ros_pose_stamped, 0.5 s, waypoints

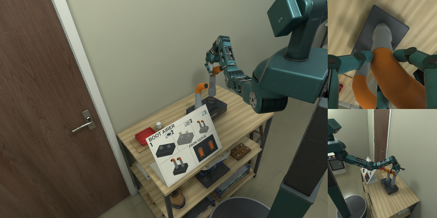R 553 -406 317, 0 -1 -100, -98 18 0, 35, tips 0 -25 150, 24 14 150, -22 13 150. Base. Camera -89 678 1009, 58 -54 -61, -74 -67 -11
pose: {position: {x: 0.5535, y: -0.4064, z: 0.3174}, orientation: {x: 0.639, y: -0.769, z: 0.002, w: 0.003}}
gripper: {position: 0.0353}
thumb: {thumb_x: 0.0000, thumb_y: -0.0251, thumb_z: 0.1500}
index: {index_x: 0.0238, index_y: 0.0138, index_z: 0.1502}
middle: {middle_x: -0.0219, middle_y: 0.0126, middle_z: 0.1502}
base: {forward: 0.0000, left: 0.0000, turn_left: 0.000}

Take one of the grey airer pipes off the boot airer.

pose: {position: {x: 0.5538, y: -0.4069, z: 0.3368}, orientation: {x: 0.639, y: -0.769, z: 0.001, w: 0.003}}
gripper: {position: 0.0205}
thumb: {thumb_x: 0.0000, thumb_y: 0.0024, thumb_z: 0.1349}
index: {index_x: -0.0110, index_y: -0.0066, index_z: 0.1258}
middle: {middle_x: 0.0131, middle_y: -0.0075, middle_z: 0.1247}
base: {forward: 0.0001, left: 0.0000, turn_left: 0.000}
